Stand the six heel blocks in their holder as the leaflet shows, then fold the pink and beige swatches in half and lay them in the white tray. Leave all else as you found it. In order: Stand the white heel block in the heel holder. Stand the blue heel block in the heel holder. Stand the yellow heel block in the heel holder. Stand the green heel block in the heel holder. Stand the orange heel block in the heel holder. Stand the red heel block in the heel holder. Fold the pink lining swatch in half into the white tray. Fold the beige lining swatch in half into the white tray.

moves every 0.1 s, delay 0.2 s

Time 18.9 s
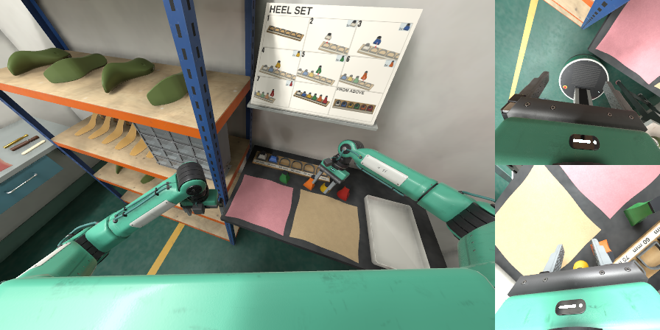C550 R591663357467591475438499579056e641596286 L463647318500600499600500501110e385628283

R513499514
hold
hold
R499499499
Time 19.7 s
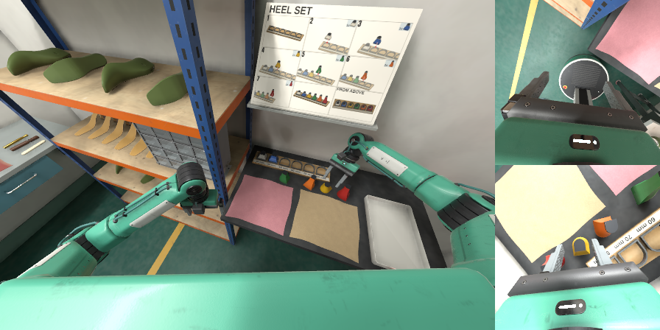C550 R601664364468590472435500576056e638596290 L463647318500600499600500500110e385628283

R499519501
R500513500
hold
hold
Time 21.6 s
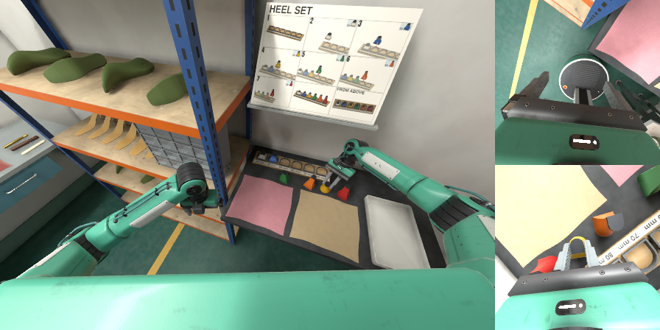C550 R600671364467591474438500579027e637599289 L463647318500600499600500500110e385628283

R468474473500538501500
R467476477500543501500
R470478486500544501500
R474481498500545501500
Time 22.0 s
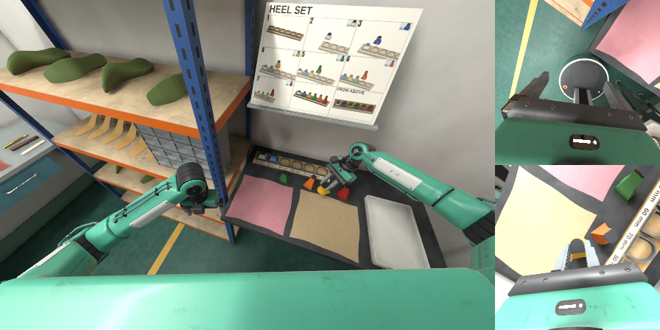C550 R588661356459591493483500599027e647594276 L463647318500600499600500500110e385628283

R478483507500545500500
R481484514500544500500
R484485518500544500500
R486487522500545501500
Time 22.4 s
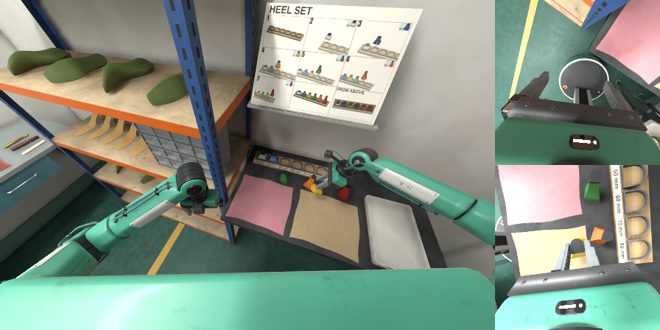C550 R579654358463591519546500589027e651591270 L463647318500600499600500501110e385628283

R487489526500545500500
R485493532500545500500
R483498539500544500500
R481505545500542500500
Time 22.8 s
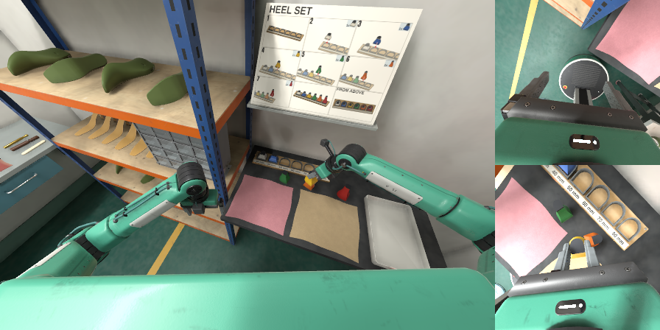C550 R573650369482591538590500543027e644599278 L463647318500600499600500500110e385628283

R480511549500538499500
R479517549500531499500
R479520549501525499500
R480522547501519500500
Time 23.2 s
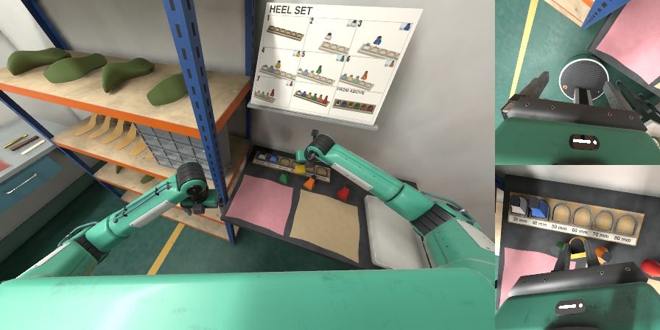C550 R566654389504591542599500490027e624611296 L463647318500600499600500500110e385628283

R481523542500514500500
R485518531500509500500
R490512520500506500500
R497506509
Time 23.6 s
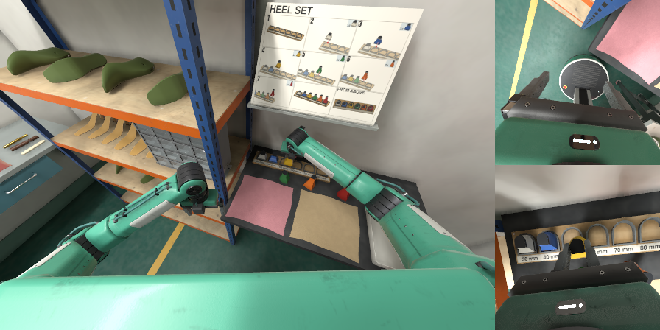C550 R558663407514591540595500468027e604614308 L464647318500600499600500500110e386628283

hold
hold
hold
hold
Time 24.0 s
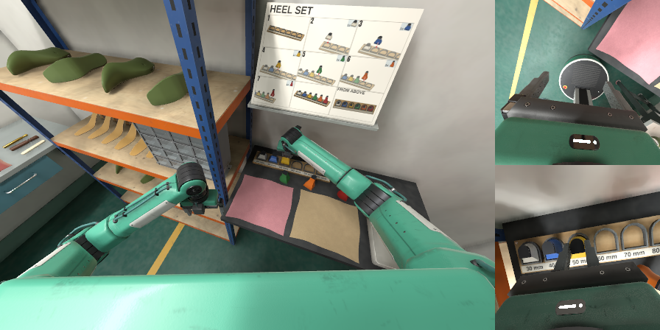C550 R558665410515591540594500466027e601614310 L464647318500600499600500500110e386628283

hold
R500499499
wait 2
R501504501500500499500
R501508503500500498500e494498505
R500510502e496496505
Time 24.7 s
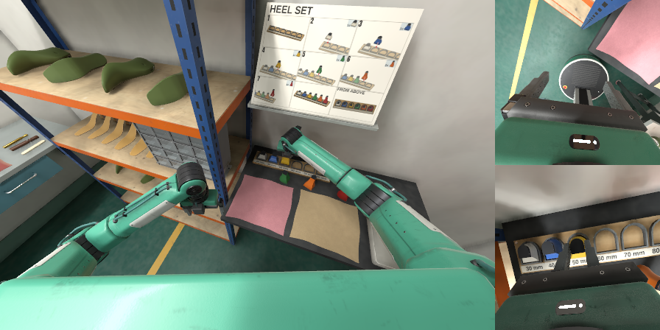C550 R558666410515591539594499466027e601614310 L464647318500600499600500500110e386628283

R500508500e498496504
R501505498e499498502
Re499499501
hold
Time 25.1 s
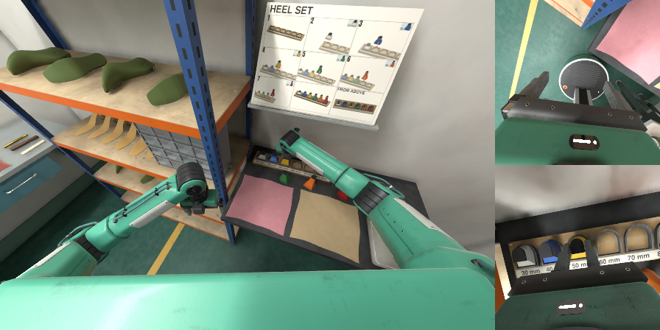C550 R558670411516590539594498466027e600613312 L464647318500600499600500500110e386628283

hold
R500500499500500500529
hold
hold
hold
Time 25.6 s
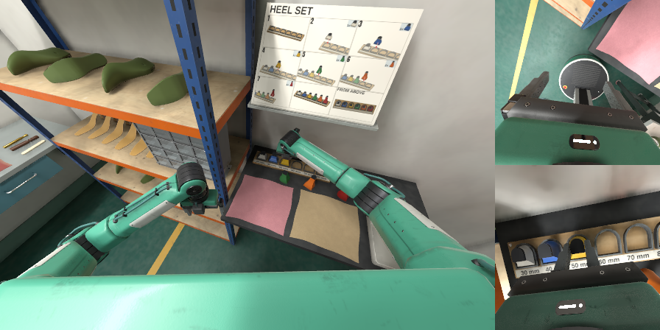C550 R558670411516591539594498466046e600613312 L464647318500600499600500500110e386628283

R500497499
R500488499
R499478496501496500500
R497476487500482500500
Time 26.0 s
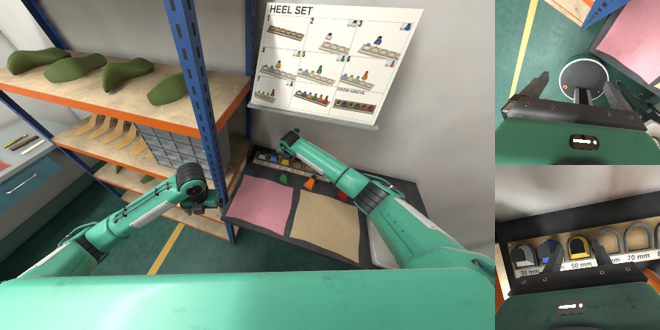C550 R558669411516591539594498466056e601612312 L464647318500600499600500500110e386628283

R494481477500469500500
R493488471500461501500
R492494468500458501500
R492497467499458501500
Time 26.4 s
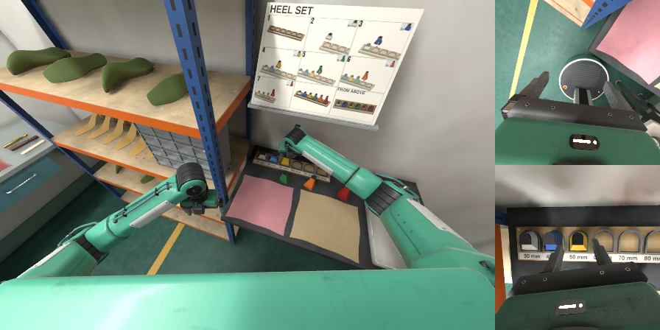C550 R556661405503590543600498496056e613609306 L464647318500600499600500500110e386628283

R491498467499458500500
R492500467500458501500
R493502468500461501500
R495503474499469501500
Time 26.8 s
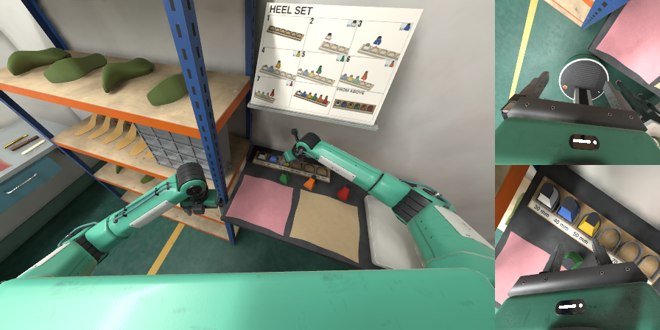C550 R552660391479591536584498554056e625605299 L463647318500600499600500501110e385628283

R496503481499478500500
R497502490500488500500
R499500496
hold
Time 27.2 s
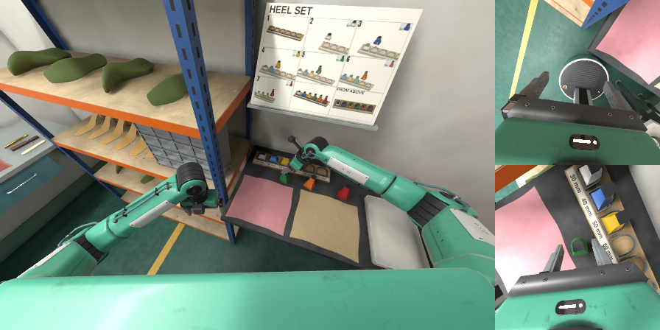C550 R550661382465591524556499583056e628604297 L463647318500600499600500501110e385628283

hold
R500508499499500500500
R501517500
R501522501
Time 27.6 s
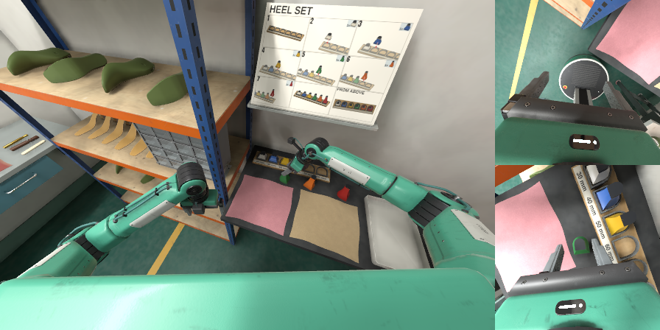C550 R550663382465591523555500584056e628604297 L463647318500600499600500500110e385628283

R501519501500501501500
R501511500
hold
R500499499
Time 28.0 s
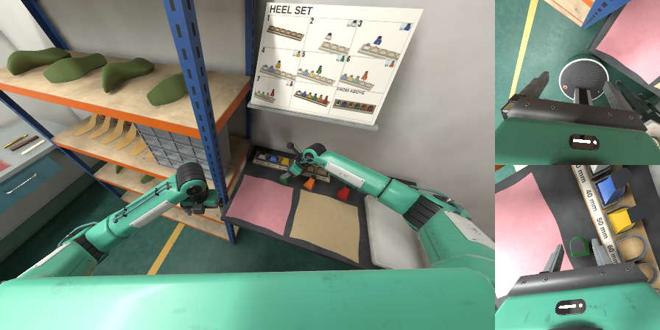C550 R551671382464591523555501583056e626607296 L463647318500600499600500500110e385628283

hold
R500500499500500500460
R500499499500500500460
R500499499500500500460
R500499499500500500469
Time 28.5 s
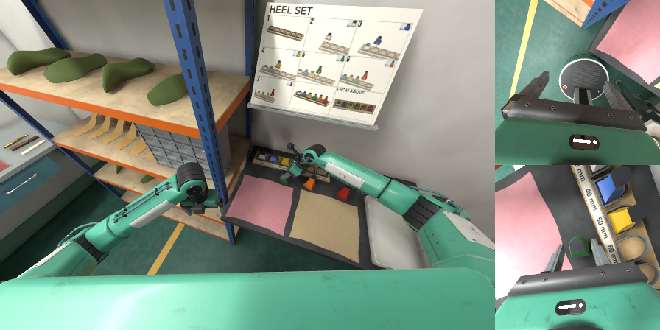C550 R551671382464591523555501583031e626607296 L463647318500600499600500500110e385628283

R500497499500501500500
R500487502500507500500
R503476506500515500500
R512471514500528499500
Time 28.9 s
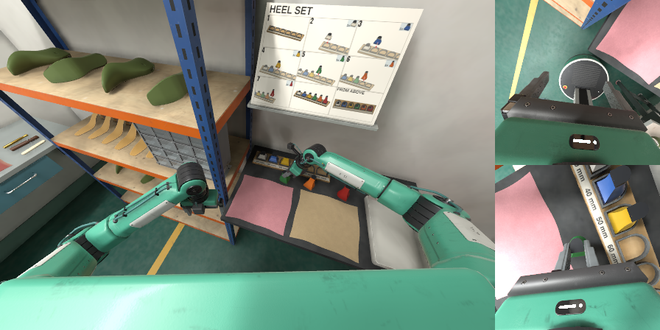C550 R551669383465591524559501581026e627607296 L463647318500600499600500500110e385628283

R523474521500540499500
R529480525500546500500
R530487526500547500500
R529498528500547499500
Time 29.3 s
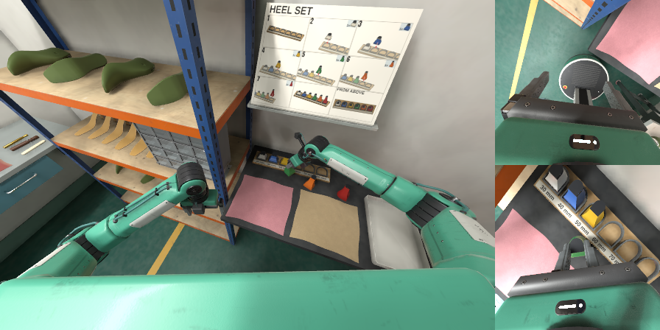C550 R560659391482591538591501541026e627605297 L463647318500600499600500500110e385628283

R528508529500546499500
R523514524500538499500
R516514517500527499500
R508508508501515500500
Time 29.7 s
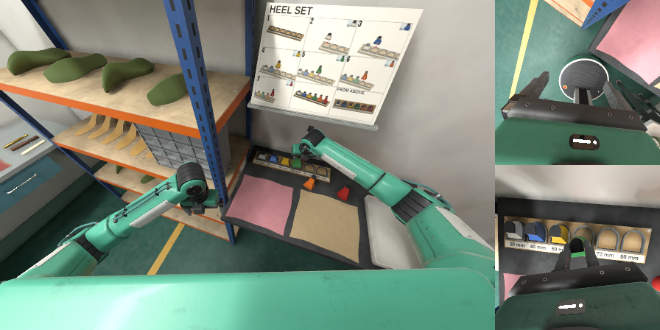C550 R572661402508591541598500479026e619608303 L464647318500600499600500500110e386628283

R502502502
hold
hold
R499505499
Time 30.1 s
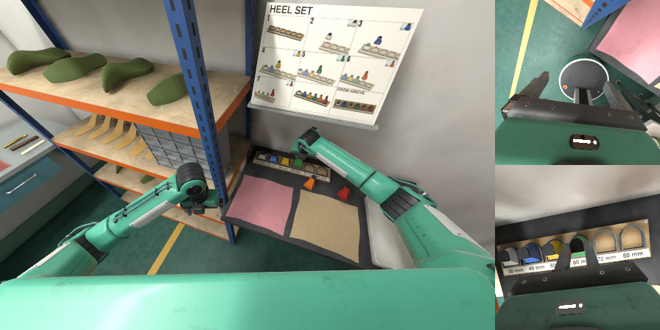C550 R574663405514591540594501466026e616610304 L463647318500600499600500500110e385628283

R499510499500500499500
R499511498
R499509498
hold
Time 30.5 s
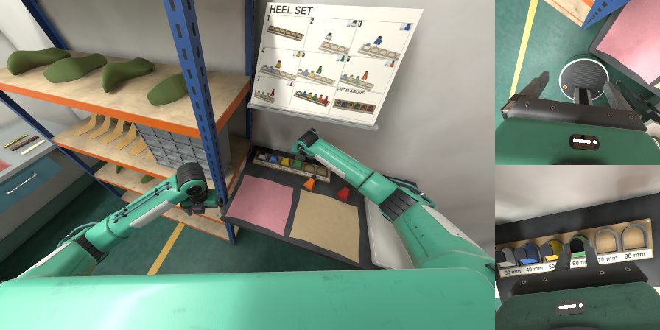C550 R574667405515591540594500466026e615611304 L463647318500600499600500500110e385628283

R500501499
hold
hold
R500499499
hold
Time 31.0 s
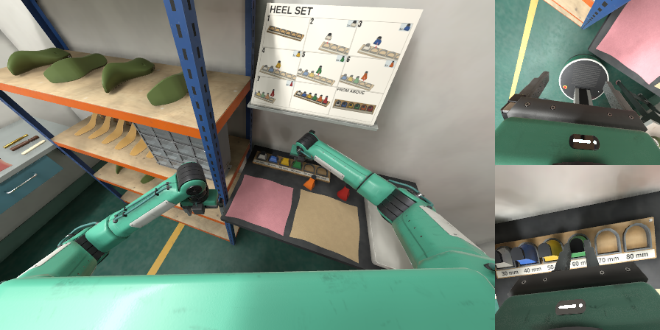C550 R574668405515590540594500466026e615611304 L464647318500600499600500501110e386628283

hold
hold
R500499499500500500530
hold
hold
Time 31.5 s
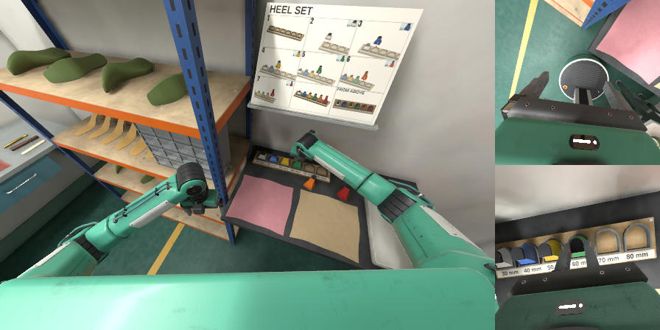C550 R573668405515591540594500466027e615611304 L464647318500600499600500500110e385628283

hold
R500495499
R500487499
R502479494500502500500
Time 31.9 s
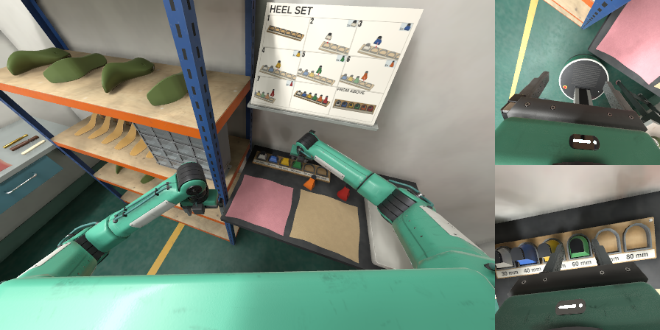C550 R574667405515591540594500466056e615611304 L464647318500600499600500500110e385628283

R506477480500507500500
R511480465500513500500
R515487454500517500500
R517493451499518500500
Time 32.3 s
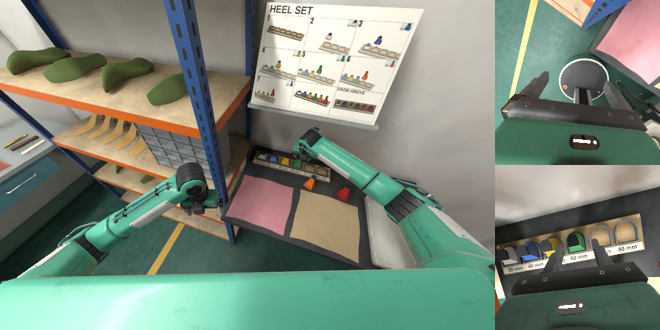C550 R576659397518591538590500457056e620609300 L464647318500600499600500500110e386628283

R516498451499518500500
R514501457499516500500
R510504467499512499500
R506504478500508499500
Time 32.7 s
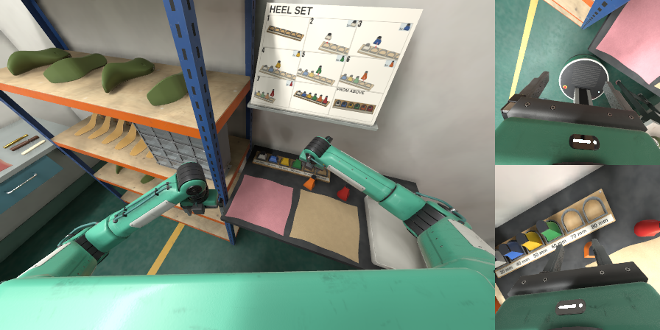C550 R582658378527591532577500436056e629611290 L463647318500600499600500501110e385628283

R503502489500504500500
hold
hold
hold
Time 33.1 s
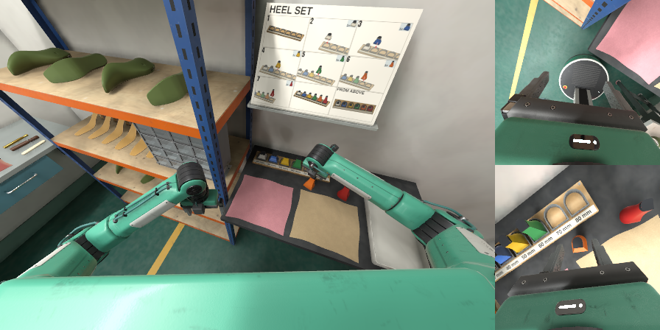C550 R584659372530591530572500431056e630612287 L463647318500600499600500501110e385628283

R500505500
R500512500500501500500
R500516500
R500515500
R501514500
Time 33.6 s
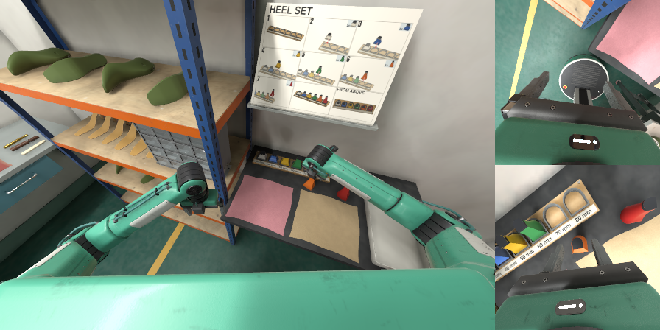C550 R584662373530591530571499430056e629613287 L463647318500600499600500500110e385628283

R501513500
hold
R500502499
hold
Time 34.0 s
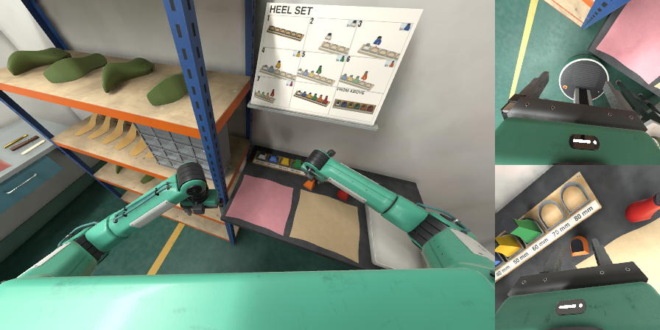C550 R584669373530591529571499430056e628615286 L463647318500600499600500500110e385628283

hold
R499498499500501500460
R499498499500501500460
R499499500501500500460
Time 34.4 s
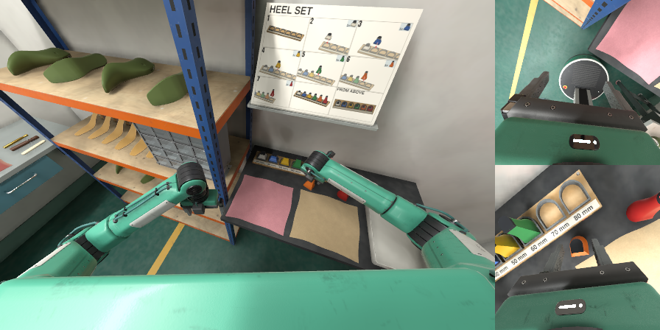C550 R585669373530591530571499430056e628615286 L463647318500600499600500500110e385628283

R500499500501500500465
R500499499500500500500
hold
R499497499500499500500
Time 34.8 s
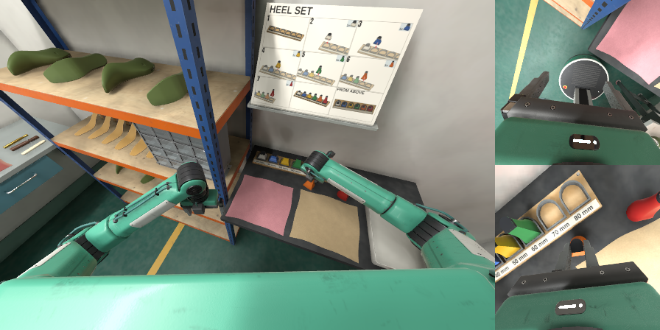C550 R584669373530591530571500429025e628615286 L463647318500600499600500500110e385628283

R496488500500497500500
R494477505500492500500
R499469520500481500500
R506470536500472500500
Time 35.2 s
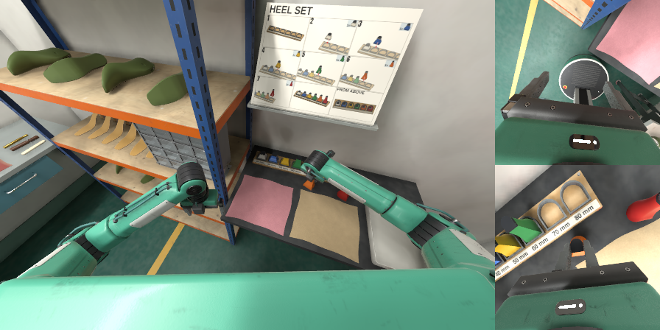C550 R583666374529591531573500432025e629613287 L463647318500600499600500501110e385628283

R511485547501475500500
R513503548501483500500
R511511539501490500500
R507510527501495500500
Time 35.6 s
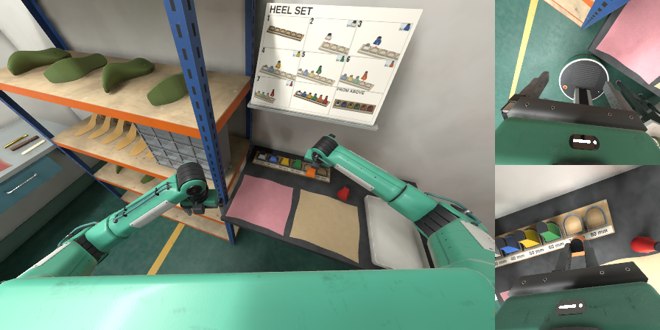C550 R586658389517591538591499460025e629607293 L463647318500600499600500500110e385628283

R504505513
R501501503
hold
hold
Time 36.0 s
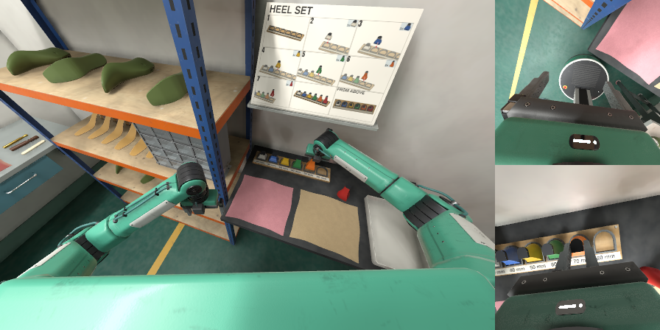C550 R589661399515591540594500466025e627607296 L463647318500600499600500500110e385628283

R499504498499500500500
R499509498
R499511498
R500509498
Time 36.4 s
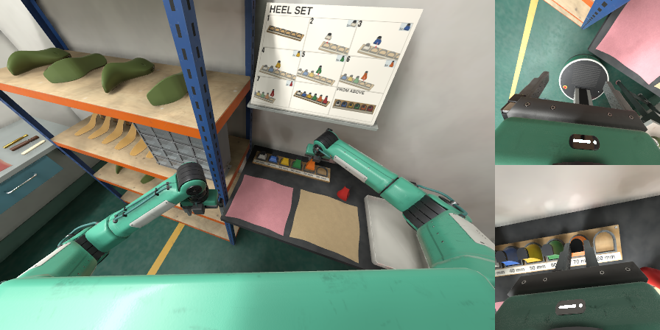C550 R589663399515591539594499466025e626608296 L463647318500600499600500500110e385628283

R500505499
hold
hold
hold
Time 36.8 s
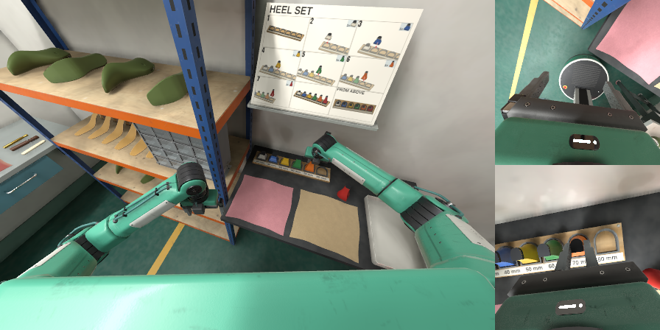C550 R590666399515591539594499466025e626608296 L464647318500600499600500500110e385628283

R500499499
hold
hold
hold
R500499499500500500531
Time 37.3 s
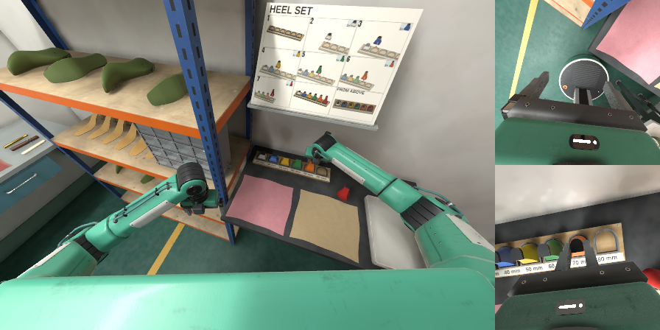C550 R589666399515591539594499466025e626608296 L463647318500600499600500501110e385628283

hold
hold
hold
R499494499
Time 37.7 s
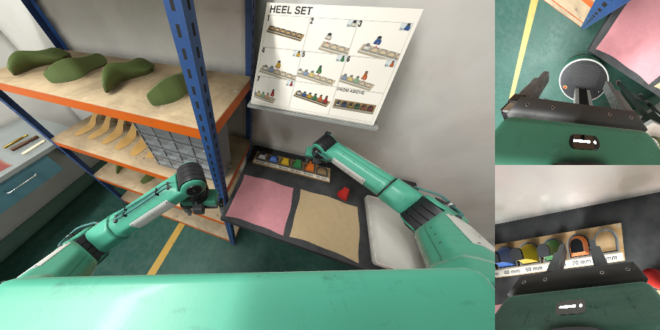C550 R590666399515591539594499466056e626608296 L463647318500600499600500500110e385628283

R499483498
R501477489500497500500
R505482469500490500500
R511491452500481501500
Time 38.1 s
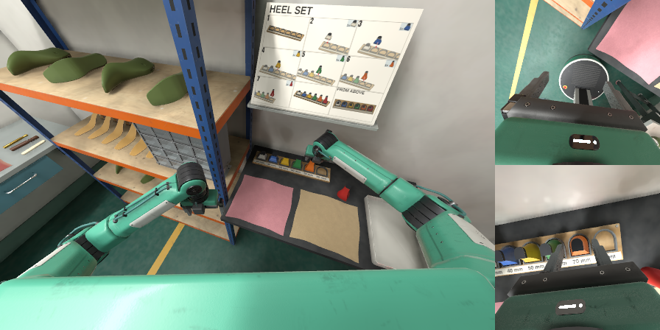C550 R590660397514591539595499467056e628606295 L464647318500600499600500500110e386628283

R520497446500472501500
R528500447500464501500
R535502452500458500500
R539501458500455500500e534454458
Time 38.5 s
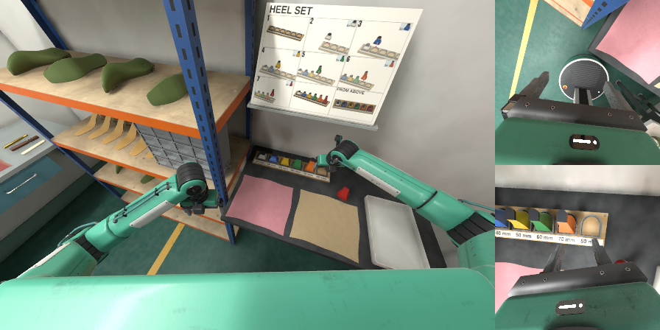C550 R597658377498591542600500505056e646597276 L463647318500600499600500500110e385628283

R540498463500457501500
R538494468500462501500
R532493474500470501500
R524493482500478501500
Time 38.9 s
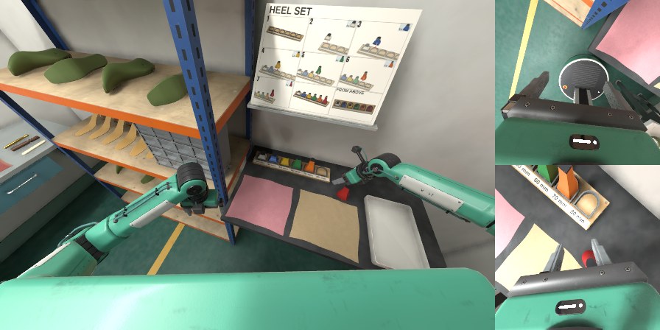C550 R613658361475591533579500561056e657580260 L463647318500600499600500501110e385628283

R513495490500487500500
hold
hold
hold
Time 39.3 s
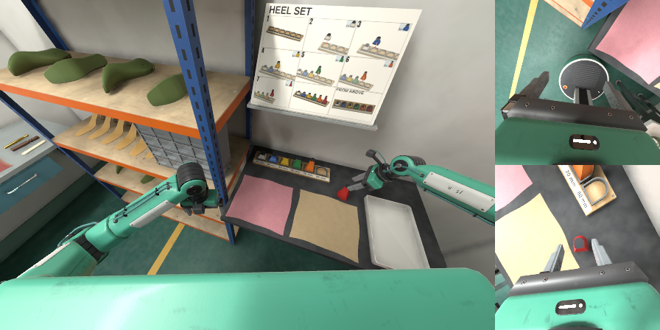C550 R620657356468591527564501576056e659576256 L463647318500600499600500500110e385628283

hold
hold
R498498499
hold
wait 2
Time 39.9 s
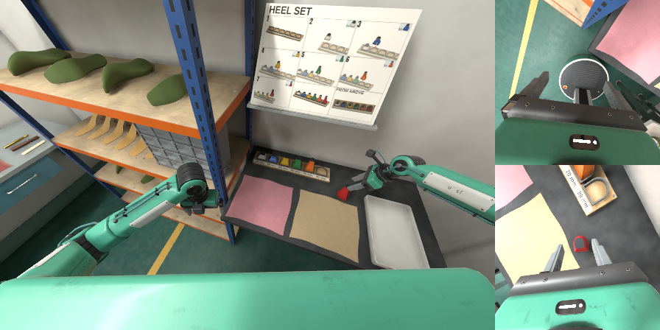C550 R619657356468591527565501576056e659576256 L463647318500600499600500500110e385628283

R499506499
R499513500501501500500
R499516500
R500516500
R499515501500501500500
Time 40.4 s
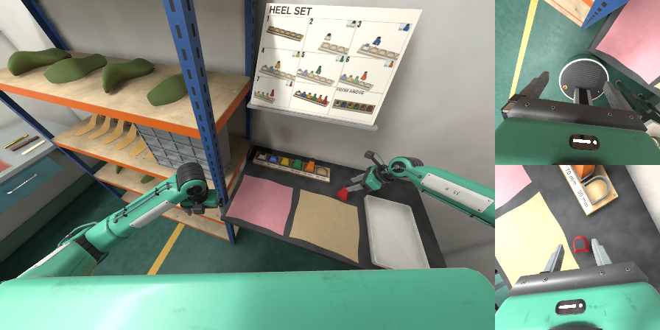C550 R619660357468591528565500576056e658578257 L463647318500600499600500500110e385628283

R498513501
R499507500
R500502499
hold
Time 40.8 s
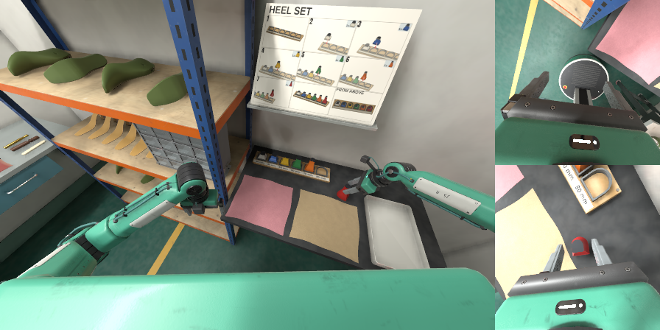C550 R619667357468591528566501575056e657581258 L463647318500600499600500500110e385628283

hold
R499498499501500500460
R499498499501500500460
R499499499500500500460
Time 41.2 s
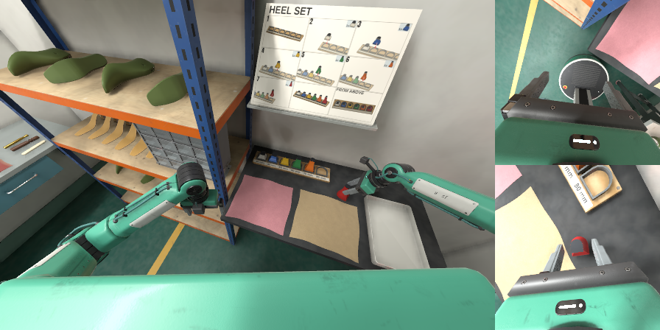C550 R619667357468590528566500575048e657581258 L463647318500600499600500500110e385628283

R499499499500500500474
R498498499500501499500
R493492502500506499500
R487485506500513500500
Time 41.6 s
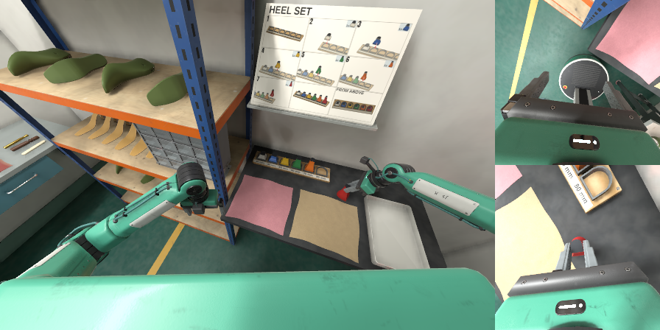C550 R619667357468591528566500575023e657581258 L463647318500600499600500500110e385628283

R481482512500524500500
R477483516500533500500
R475484519500538500500
R475483521500541501500
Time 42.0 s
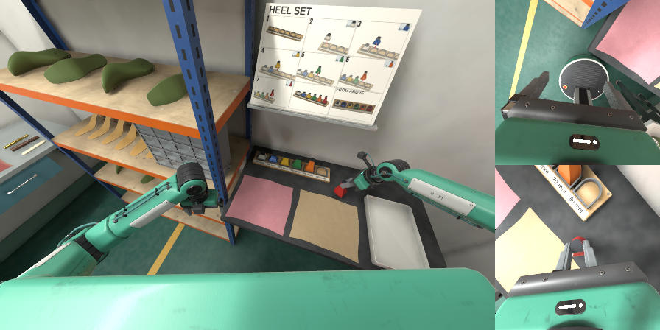C550 R612661362479591536586500550023e657582260 L463647318500600499600500501110e385628283

R477485527500543500500
R480488534500544500500
R488496543501538500500
R498505549501527500500
